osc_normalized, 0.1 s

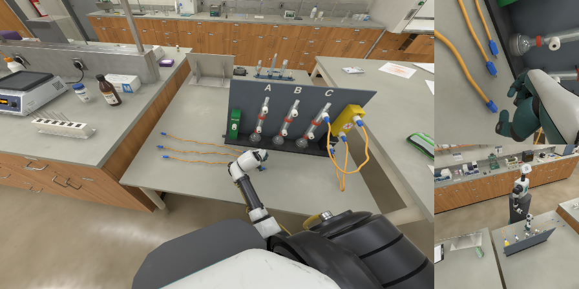R 391 -395 45, -25 -50 -83, 90 -44 -1, 14, tips 17 26 106, 17 68 107, 6 43 74, -10 40 66, -22 40 60. Base. Head -19 49. Camera 75 -29 708, 61 -22 -77, -33 -94 1

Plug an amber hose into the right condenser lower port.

[-0.004, -0.014, -0.051, 0.000, 0.000, 0.000, 0.69, 0.000, 0.000, 0.000, 0.000, 0.000, 0.000, 0.000, 0.000, 0.000, 0.000, 0.000, 0.000, 0.000, 0.000, 0.000, 0.000, 0.000, 0.000, 0.000, 0.000]
